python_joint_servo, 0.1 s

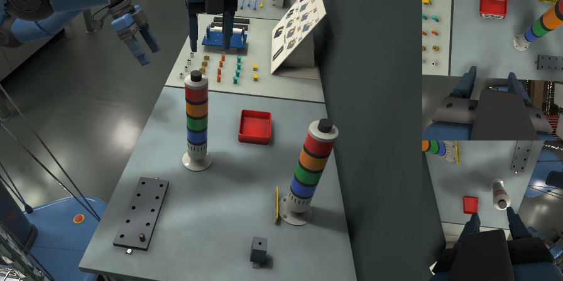R joints -24 61 52 0 -113 98, 665 47 1197, 0 0 -100, -96 -27 0, 60. L joints 6 -4 128 8 -96 -13, 478 229 1063, 47 -8 -88, -17 -98 0, 68. Torso joints 815. Base. Camera 715 -572 1503, -5 72 -69, 100 9 2
right.servo_j([-0.422, 1.056, 0.909, 0.001, -1.965, 1.718])
right.gripper.move(0.060)
left.servo_j([0.106, -0.076, 2.233, 0.132, -1.676, -0.236])
left.gripper.move(0.068)
torso.move(0.815)
base.move(0.000, 0.000, 0.000)

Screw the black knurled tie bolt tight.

right.servo_j([-0.416, 1.084, 0.863, 0.000, -1.946, 1.713])
left.servo_j([0.106, -0.077, 2.234, 0.133, -1.676, -0.236])
